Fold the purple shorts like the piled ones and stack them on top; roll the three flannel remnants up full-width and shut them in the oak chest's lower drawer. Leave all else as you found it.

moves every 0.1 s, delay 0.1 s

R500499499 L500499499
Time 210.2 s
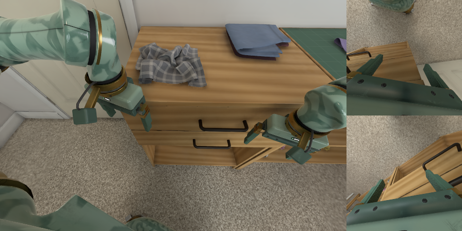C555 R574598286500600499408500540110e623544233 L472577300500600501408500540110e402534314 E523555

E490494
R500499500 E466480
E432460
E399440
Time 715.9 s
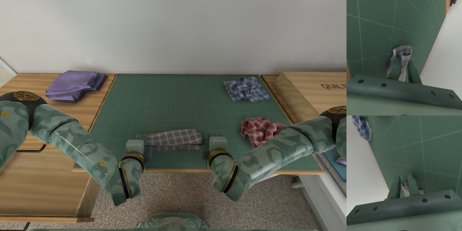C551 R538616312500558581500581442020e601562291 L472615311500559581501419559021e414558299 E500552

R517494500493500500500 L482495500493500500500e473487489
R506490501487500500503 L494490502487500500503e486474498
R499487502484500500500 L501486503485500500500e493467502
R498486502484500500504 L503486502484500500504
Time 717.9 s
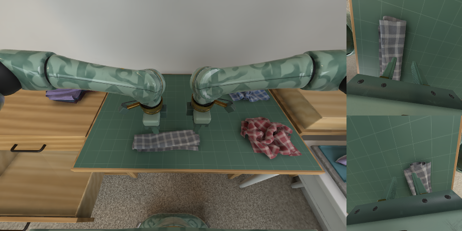C551 R524607322500600509499509400040e592533300 L486607321500600509501491600041e417533303 E500552

R497501498 L497501498499500500500
R492504497498500500500 L493504496498500500500
R488507496497500500500 L490506495497500500500
R487507496497500500500 L489507495497500500500
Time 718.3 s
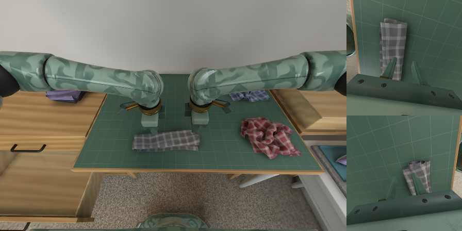C551 R522608321500600507499507400040e591533301 L484608320500600507501493600041e416534303 E500552

R487507495497500500500 L489507494497500500497
R487507495497500500500 L489507494497500500497
R487507495497500500497 L489507494497500500500
R487507496497500500500 L489507494497500500500
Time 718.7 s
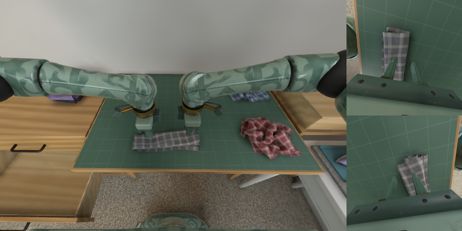C551 R516612319500600502499502400040e585535303 L480611318500600502501498600038e412536301 E500552

R490509497 L491509496
R495513498 L496513498
R499516499 L499516499
R500517500 L501517500
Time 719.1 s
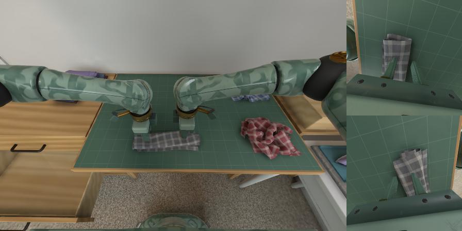C551 R513616318500600500499500400037e581539304 L477616317500600500501500600038e409539300 E500552

R500513500 L500513499
R500506499 L500506499
hold
R501505500
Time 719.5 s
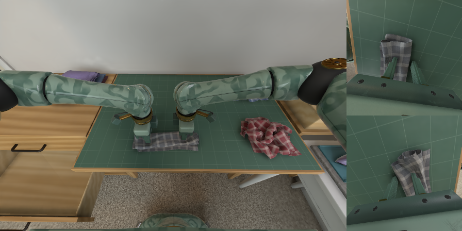C551 R513620319500600500499500400037e581542305 L477619317500600500501500600037e410542301 E500552

hold
R501505500500500500492 L500505500500500500492
hold
hold
hold
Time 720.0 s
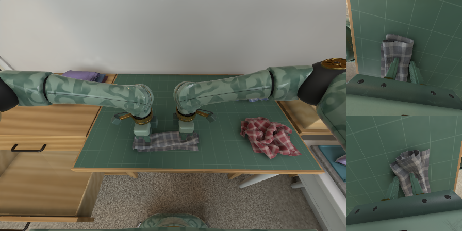C551 R513620319500600499499499400030e581542305 L477619317500600499501501600030e410542301 E500552

R502505502501500500490 L500505501501500501490
hold
R502505502
R501505502501500499500
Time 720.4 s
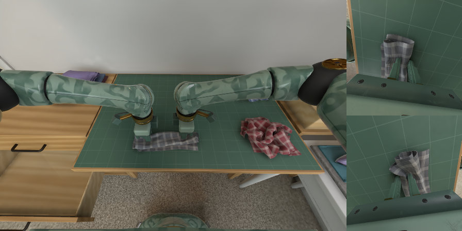C551 R513620319499600499499499400020e581542305 L477619317499600499501501600021e410542301 E500552

R502505502501500499490 L499505502501499500490
R502505502501500499490
hold
hold
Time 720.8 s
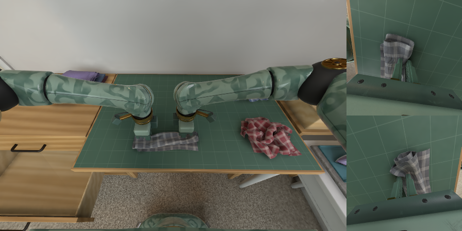C551 R513620319500600500499500400012e581542305 L477619317500600500500500600012e410542301 E500552

R502505501500500500494 L500505501500500500494
R502504501500500500494 L499505501500500500494
hold
R501505499
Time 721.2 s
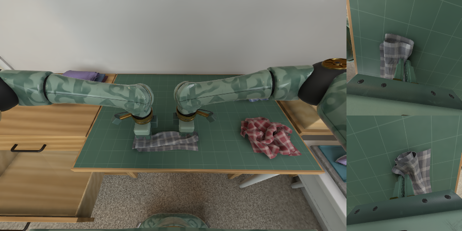C551 R513620319499600500499500400004e581542305 L477619317500600500501500600006e410542301 E500552

hold
L499506500500500500490
hold
hold
hold
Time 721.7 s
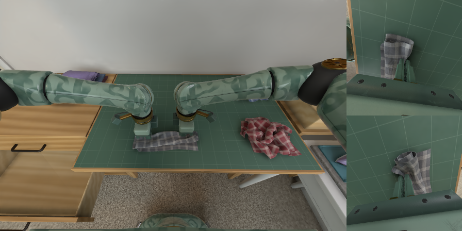C551 R513620319499600501499501400005e581542305 L477619317500600499500501600004e410542301 E500552

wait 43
R501497497 L498498500
R502488495 L498490498
R501482495 L499485497
R501479495 L500480496
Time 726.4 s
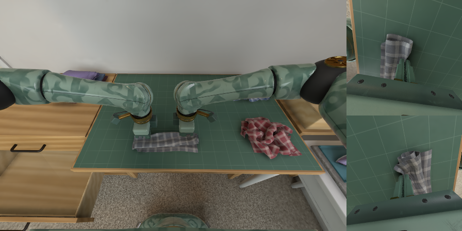C551 R513618317500600500499500400003e582540304 L477617316500600500501500600003e409540300 E500552

R501480495 L499479496
R500480494 L499479496
R500476487 L500476489
R500471479 L500471481500500501500
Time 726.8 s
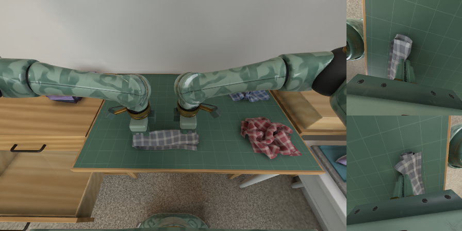C551 R513609316499600500499500400003e583534304 L477609315500600500500500600003e408535300 E500552

R500468475 L500468477
R500468475 L500468477
R500468476 L499469478
R500471477 L499471480
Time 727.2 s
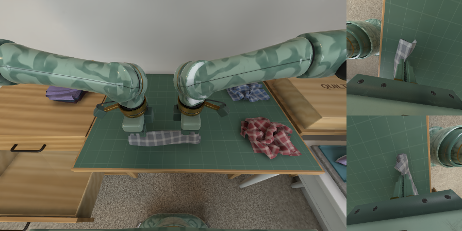C551 R513596307499600501499501400003e584524302 L477596307500600501501499600003e407525298 E500552

R500481485 L500481486
hold
hold
R500501500
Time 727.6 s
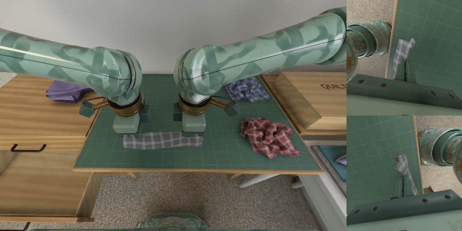C551 R513588301500600500499500400003e585517301 L476588301500600500501500600003e406518296 E500552

hold
hold
hold
hold
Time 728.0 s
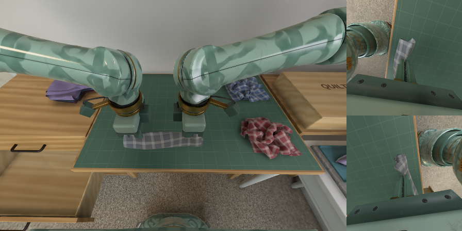C551 R513588301500600500499500400003e584517301 L476588301500600500501500600003e406519296 E500552

hold
hold
B498504500
B494511500
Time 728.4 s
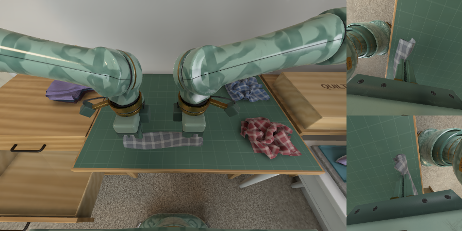C551 R513588301500600500499500400003e584517301 L476588301499600500501500600003e406519296 E500552

B490521500
B486529500
B483536500
B480541500
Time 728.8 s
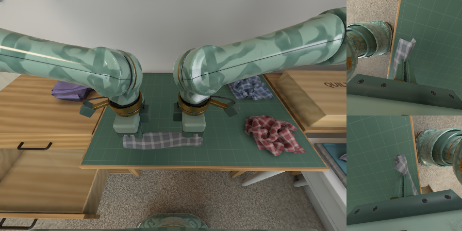C551 R513588301500600500499500400003e584517301 L476588301499600500501500600003e406519296 E500552

B478544500
B478545500
B478545500
B479542500
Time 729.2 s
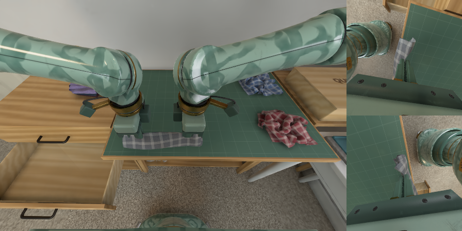C551 R513588301500600500499500400003e584517301 L476588301499600500501500600003e406519296 E500552

B481537500
B485532500
B488525500
B492515500
